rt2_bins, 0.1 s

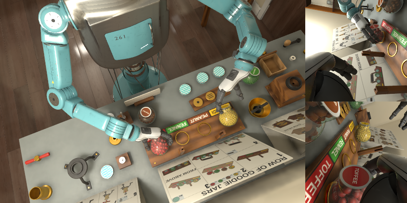R 562 -55 900, 51 12 -85, 9 98 19, 80, tips 16 0 124, 21 94 126, 4 95 125. L 544 252 1050, 63 -2 -78, -15 98 -14, 94, tips 15 8 124, 21 -102 125, 4 -101 126. Base. Camera 714 -87 1853, -34 8 -94, 37 93 -6

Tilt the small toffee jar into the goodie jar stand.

0 127 128 130 128 128 128 32 128 127 128 128 129 128 128 130 128 135 139 129 112 130 156 6 128 128 128 128 128 128 128 128 128 128 128 128
